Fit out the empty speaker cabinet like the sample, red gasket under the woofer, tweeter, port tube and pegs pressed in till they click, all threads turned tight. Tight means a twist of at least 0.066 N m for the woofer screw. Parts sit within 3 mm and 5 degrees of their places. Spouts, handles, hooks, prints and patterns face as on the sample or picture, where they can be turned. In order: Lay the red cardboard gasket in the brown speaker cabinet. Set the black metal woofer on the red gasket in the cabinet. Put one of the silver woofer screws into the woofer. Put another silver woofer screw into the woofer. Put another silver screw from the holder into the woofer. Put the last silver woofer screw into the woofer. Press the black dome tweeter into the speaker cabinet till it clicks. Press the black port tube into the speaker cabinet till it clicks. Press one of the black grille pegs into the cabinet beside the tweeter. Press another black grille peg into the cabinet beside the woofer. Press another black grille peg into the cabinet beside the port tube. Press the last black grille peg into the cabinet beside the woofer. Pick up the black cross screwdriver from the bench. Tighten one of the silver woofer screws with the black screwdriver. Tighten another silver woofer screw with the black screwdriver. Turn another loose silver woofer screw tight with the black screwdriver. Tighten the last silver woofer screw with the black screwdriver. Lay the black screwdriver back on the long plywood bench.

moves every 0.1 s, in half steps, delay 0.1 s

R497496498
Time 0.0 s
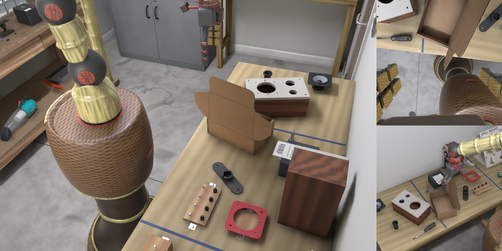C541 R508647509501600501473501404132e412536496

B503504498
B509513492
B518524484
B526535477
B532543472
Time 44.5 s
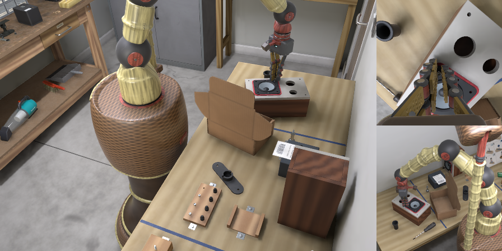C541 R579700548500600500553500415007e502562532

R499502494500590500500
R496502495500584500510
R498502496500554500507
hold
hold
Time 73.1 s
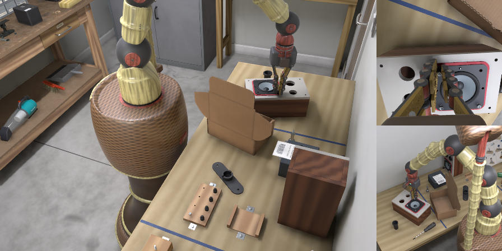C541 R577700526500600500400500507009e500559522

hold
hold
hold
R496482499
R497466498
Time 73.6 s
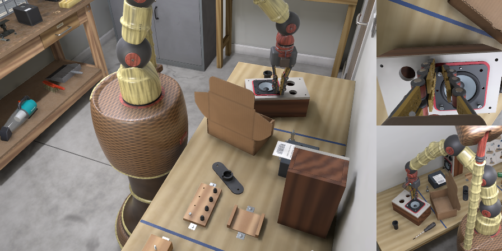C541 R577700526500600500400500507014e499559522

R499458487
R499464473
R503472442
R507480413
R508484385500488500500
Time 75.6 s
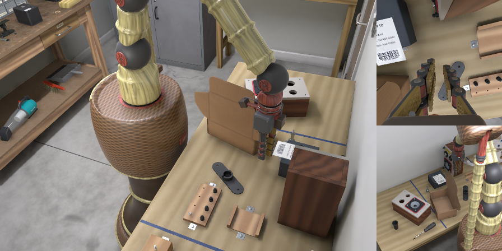C541 R538695429501600500449501414014e478555481

R371542455499456502500
R373544453499456502500
R378544449499456502500
R381546447499458502500
R390546445499466502500
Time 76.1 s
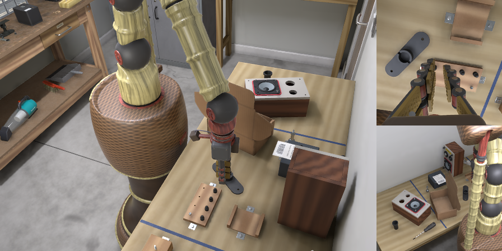C541 R505707415501600500486501401014e467558470

R402544449499478502500
R421540456
R441532465498496503500
R462522477
R479514488
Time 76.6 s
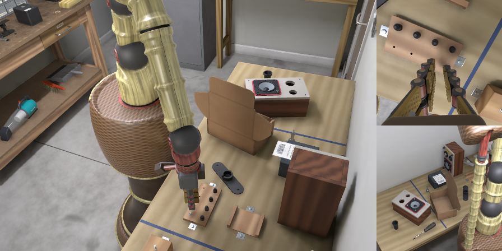C541 R483718403501600501500501400014e461564459

R492506497
hold
hold
hold
hold
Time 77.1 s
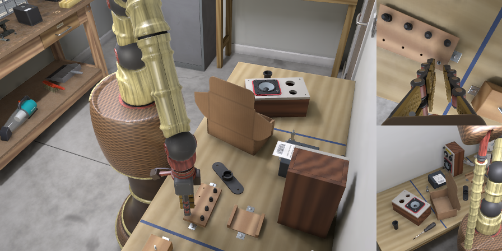C541 R482719402500600500500500400014e461565458

hold
hold
R499498504
Re504496493
R499496504
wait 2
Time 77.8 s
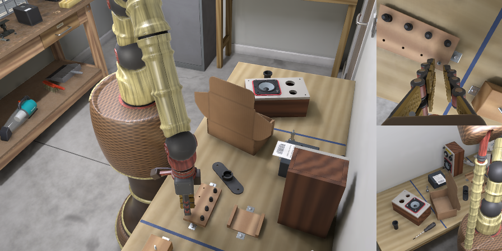C541 R482719402500600500500500400014e461564458

R501506503
R501514503
R501518503
R499516502
R499512502
R499506502
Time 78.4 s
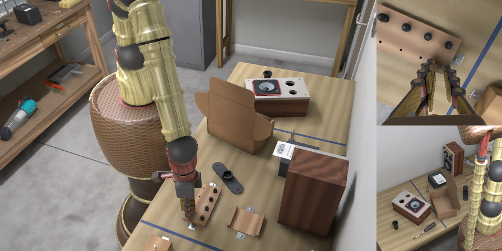C541 R482724402500600500500500400014e462567455

hold
hold
R498498503498500499486
hold
hold
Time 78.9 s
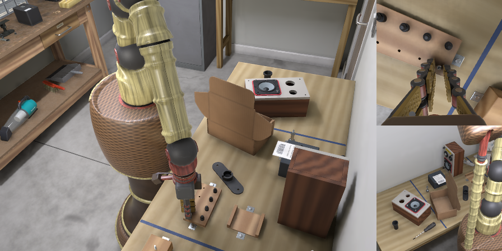C541 R482725402500600500500500400014e462567455

hold
R501496503
hold
hold
hold
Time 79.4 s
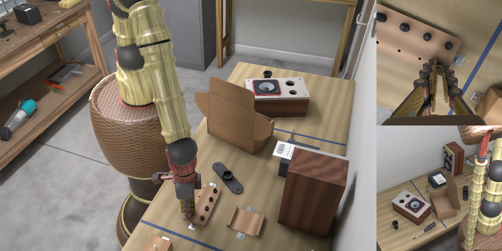C541 R482725402500600500500500400008e462567455

hold
hold
R499480502
R499462504
R502450511
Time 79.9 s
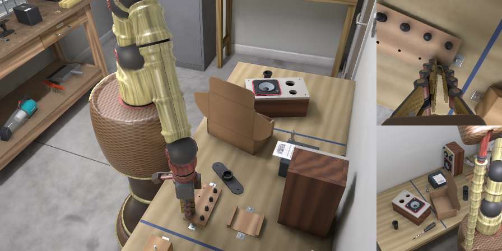C541 R482722402500600499500499400007e461565457

R507446522
R518436541
R530426563502498501500
R539414579502486501500
R544404585503474499500
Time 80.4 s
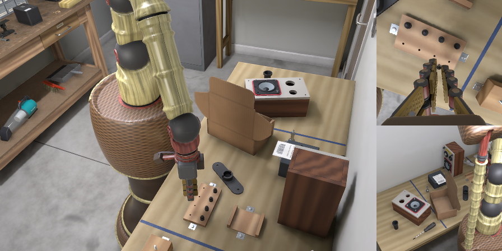C541 R487706412500600499502499400007e460553474

R546400586503468499500
R546400586503464499500
R549400586503462499500
R549400586503462499500
R550400584503464499500
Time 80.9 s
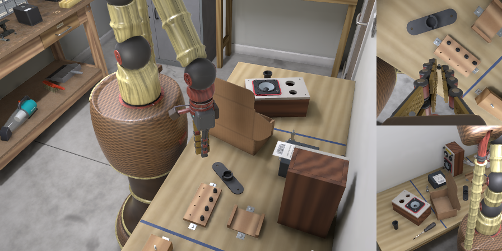C541 R500680435500600498532499405007e452541501

R552402583503464499500
R555404583504462501500
R555408583504462501500
R554418577503468499500
R549432571503470499500
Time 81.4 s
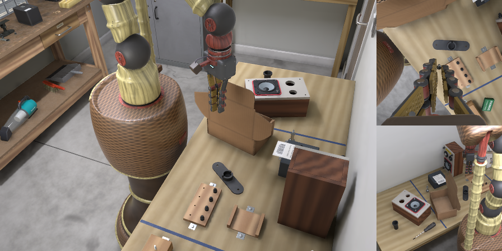C541 R514656457500600499561499421007e442537516

R548444566504472498500
R548452566504474498500
R548464568503476499500
R551474571503476499500
R552490573503474499500
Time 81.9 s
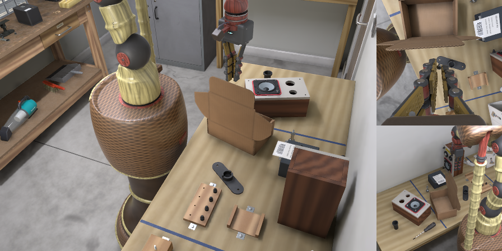C541 R527643476500600499578500438007e440536518

R550504572501474498500
R546520572501476498500
R544532571503476499500
R541544568503474499500
R540556566501472498500
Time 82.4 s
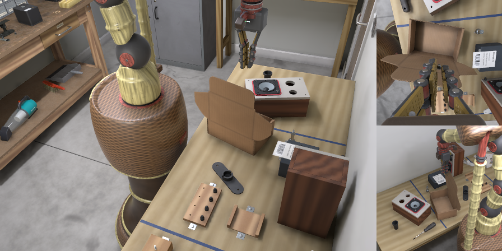C541 R540648495499600499590500457007e449537516

R540574570502470497500
R540590577504466498500
R539602579503464499500
R535608574501464498500
R529604565502472497500
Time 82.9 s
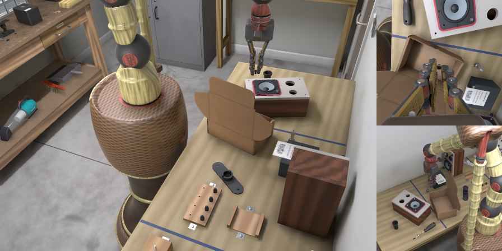C541 R551670515499600499599501485007e468542518

R524594554502484497500
R517580543502492497500
R510566531
R505544518
R501526510
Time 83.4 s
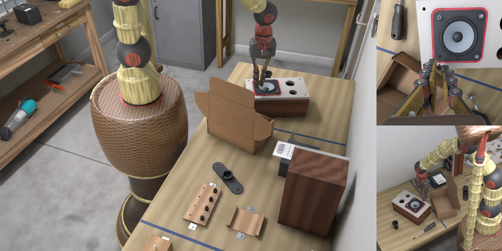C541 R557693527500600500600500496007e483550522

R499510504
hold
hold
hold
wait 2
R496498495
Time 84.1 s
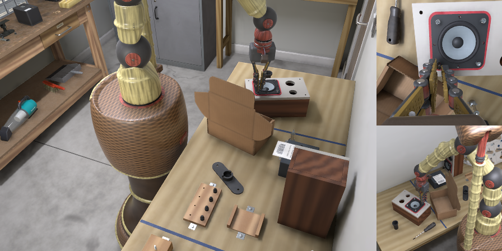C541 R557695528500600500600500496007e484551522

hold
hold
hold
R497502501
R497508501
R496510499
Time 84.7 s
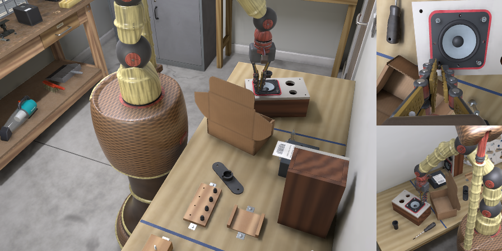C541 R557696527500600500600500496007e485551522

R497510498500500500500
R497508498
R498508499
R497508501
R497506501
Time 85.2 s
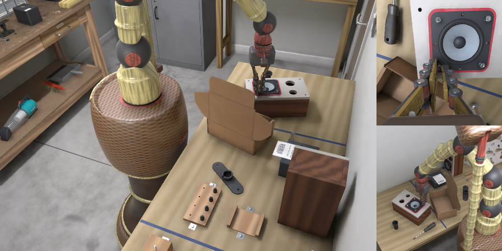C541 R557700527500600500600500496007e487552522

R497502498
hold
hold
R496500499500536500500
R493500500500574500500
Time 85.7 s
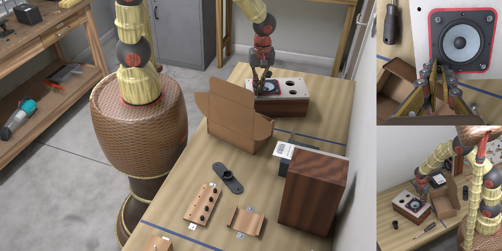C541 R557700527500600500600500493007e487553522

R492500502500590500500
R492498502500584500510
R494498501500554500507
hold
hold
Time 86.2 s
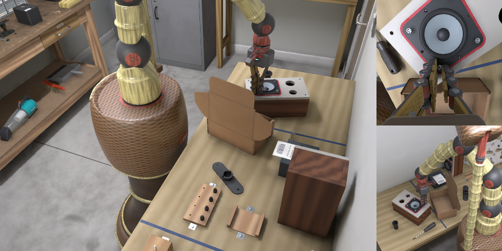C541 R556700528500600500577500436007e487552522

hold
R497498498500500500500
hold
hold
R497496501
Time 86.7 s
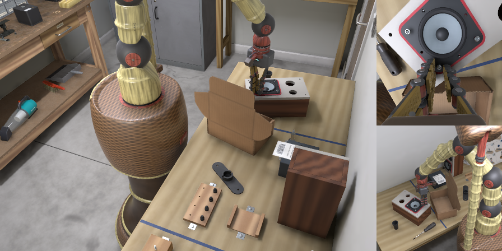C541 R556701528500600500576500435014e487552522

hold
hold
R498480499
R498460496500500500540
R495444489500500500540
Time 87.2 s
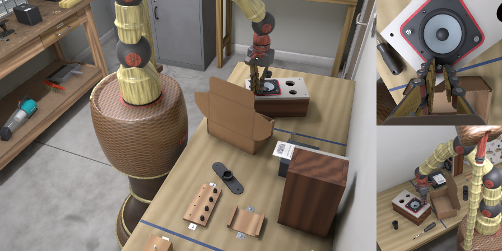C541 R556697528500600500576500435014e484551522

R492438480500500500540
R488424461500502500540
R484408441499504502540
R481396425499512502540
R478392418500520500540
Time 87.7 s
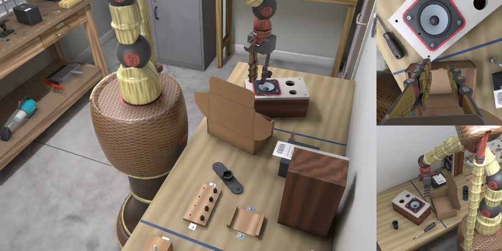C541 R553676516500600500574500432038e469543518

R477394412500526500532
R475400411499526502500
R476412414498524503500
R477426419498522503500
R476442421497520501500
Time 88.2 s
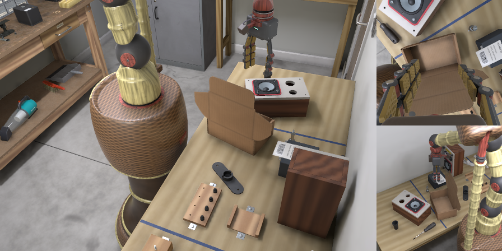C541 R547651493500600501557501418070e455538515

R474452420497520501500
R471464418499518502500
R470476415499518502500
R467490413499518502500
R465500412497518501500
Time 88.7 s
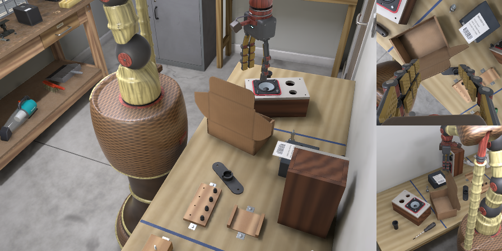C541 R540643472500600501543501410070e451537512

R466510414497518501500
R465516416497518501500
R465524416499518502500
R466528414499520502500
R463538408497522501500
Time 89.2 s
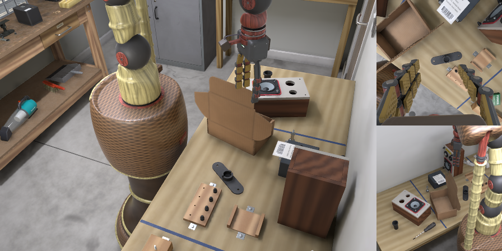C541 R532649449500600501527501404070e455538506

R460544398498522499500
R454552392498524499500
R452556386497526501500
R451560383497528501500
R453560384497528501500
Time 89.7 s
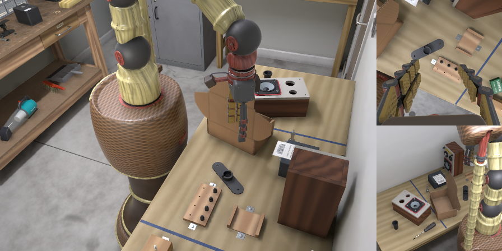C541 R521662420501600501504501400070e461543490

R454560385497526501500
R453560387497526501500
R453562387497528501500
R453562387497528501500
R453560387496526502500
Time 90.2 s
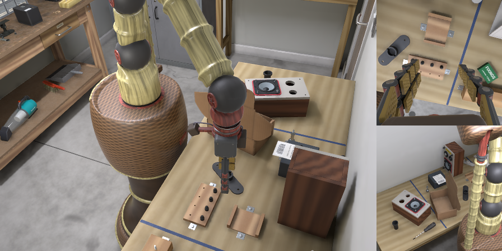C541 R509679389501600502479502402070e466554467

R455560388496526502500
R456560386497528501500
R456560386497528501500
R456560386497526501500
R456558386496526499500
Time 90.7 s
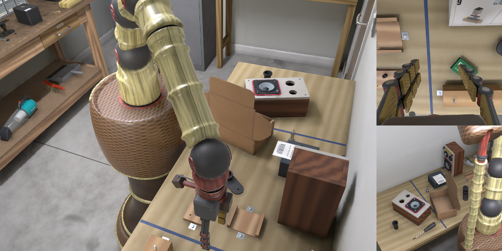C541 R497695358500600502456502410070e466573443

R454558385496528499500
R455556388497526501500
R459554396497518501500
R464550406496512499500
R469540424
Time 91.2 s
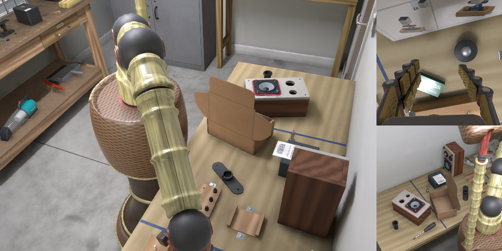C541 R486709329501600501440502420070e462598422

R477530441
R484522463
R492516480
R497506493
hold
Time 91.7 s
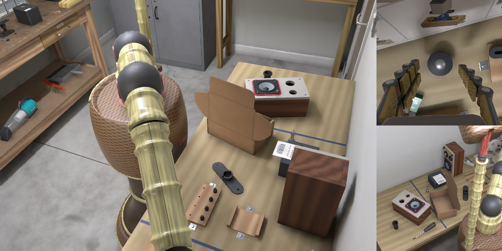C541 R482715319501600500439501421070e461610416

R499498504499500502500
hold
hold
hold
hold
R500494507
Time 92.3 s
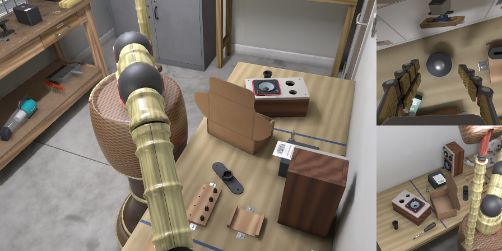C541 R482715319500600500439500421070e461610416

hold
R500494507
R499496504
hold
hold
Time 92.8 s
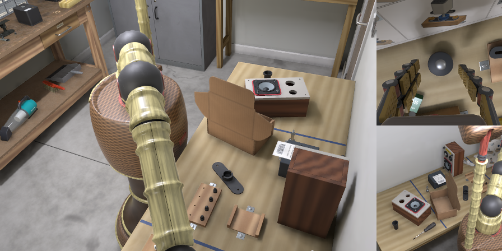C541 R482715319500600500439500421070e461609416

R499504502
R497512501
R497520501
R497520501
R499516502
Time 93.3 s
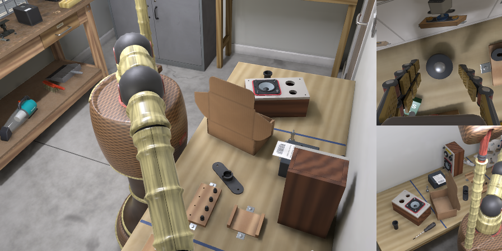C541 R482720319500600500439500421070e461613415

R498512503
R499506504
hold
hold
R498496503500500500460
R498496503500500500460
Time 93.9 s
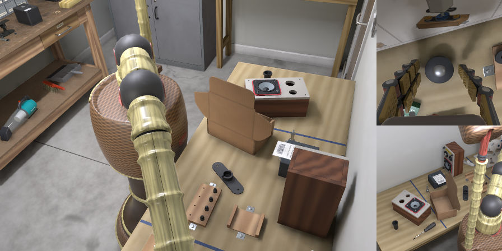C541 R482722319500600500439500421070e461614415

R498496503500500500460
hold
R499496504498500499460
R499496504498500499460
R499494504500500500460
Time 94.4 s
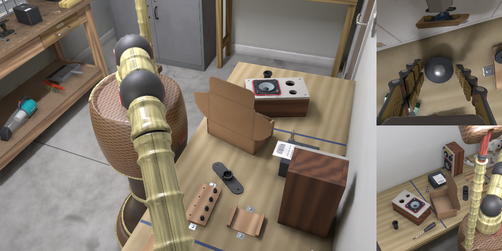C541 R482722319500600500439500421053e461614415

R499494502500500500490
R499494502500500500490
R498494503500500500490
hold
R499494504
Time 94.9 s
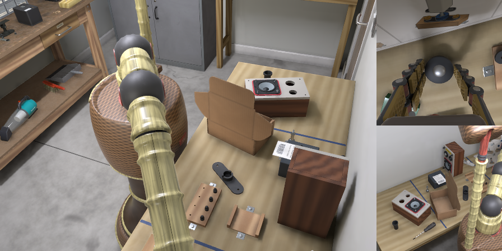C541 R482722318500600500439500421052e461614415

hold
hold
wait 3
R498478503
R499460504
R506452516
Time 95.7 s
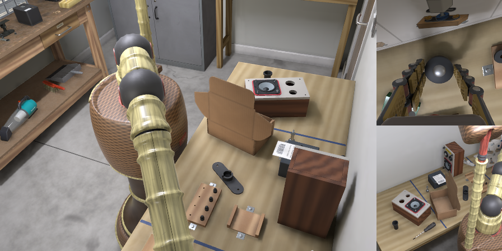C541 R482719318500600500439500421052e461612415

R513458535
R526454561
R539446586
R548438604
R552436612
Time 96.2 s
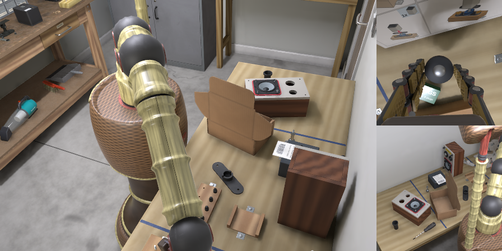C541 R491707336500600499439499421052e464590428

R553436615
R555438616
R557438616
R558436614
R558436614
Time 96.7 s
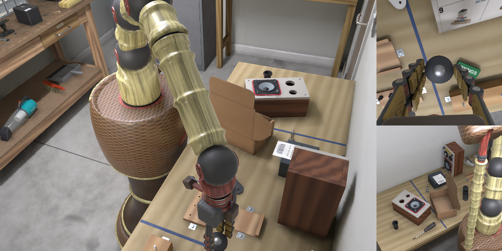C541 R506691366500600499439499421052e469568450

R558436614
R560436615
R561436613
R561438613
R563440614
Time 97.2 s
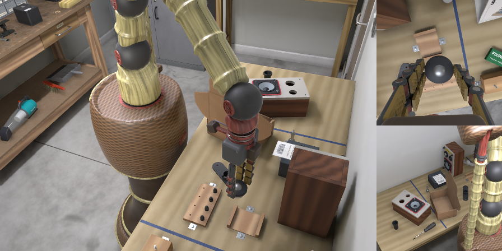C541 R522675396500600499439499421052e470553472

R566442614
R566444614
R565448616
R566452617
R565458611
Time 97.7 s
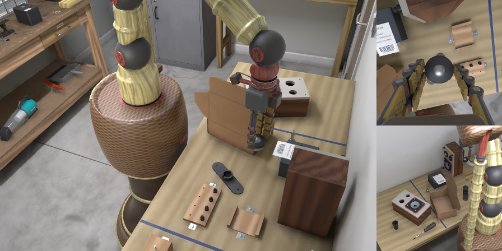C541 R539662427500600499439499421052e470546490

R561466606
R554474596501500498500
R547482587
R544486582
R545490581
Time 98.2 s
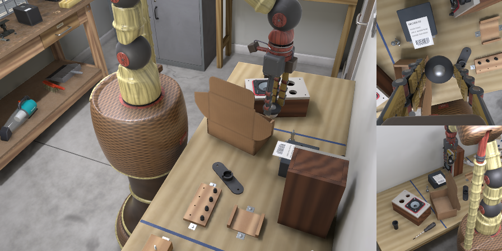C541 R554656452500600499439500421052e470543500

R545496581
R542502581
R541506583
R540510584
R544516592
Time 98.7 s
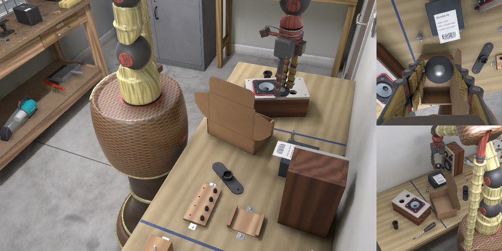C541 R565658475500600499439500421052e475544506

R548524604
R550534613
R551542618
R549548617501500498500
R546550618
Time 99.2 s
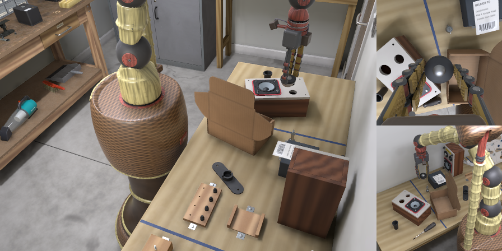C541 R579668505499600499439499421052e487549514

R545556617
R541558614
R538560605
R533556594
R525548577
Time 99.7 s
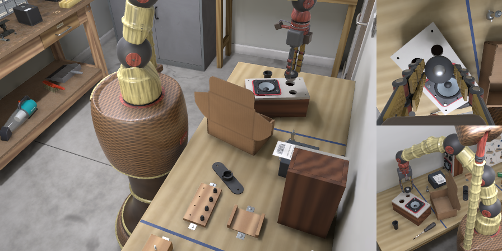C541 R590684534499600499439499421052e502559526

R519538558
R510526536
R507516519
hold
R499498502
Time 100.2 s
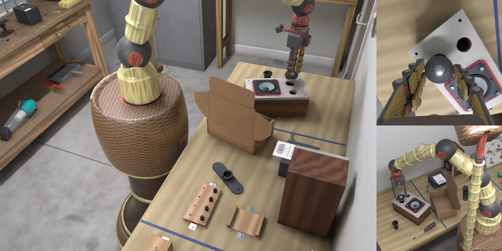C541 R594692544500600500439500421052e507564530

hold
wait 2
R497496498
R496496495
R494496494
Re516502501
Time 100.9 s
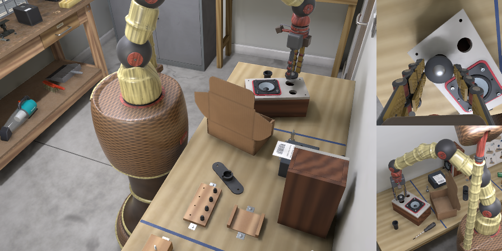C541 R594692544500600500439500421052e507564530

hold
hold
R497502501
R497508501
R496512499
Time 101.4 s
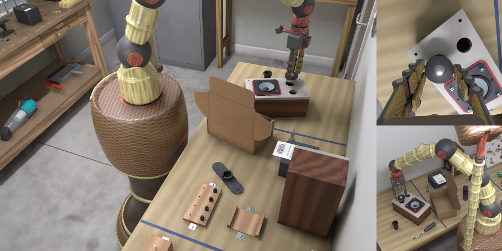C541 R594693544500600500439500421052e508564530

R497512498
R497510498
R496510499
R497512501
R497512501
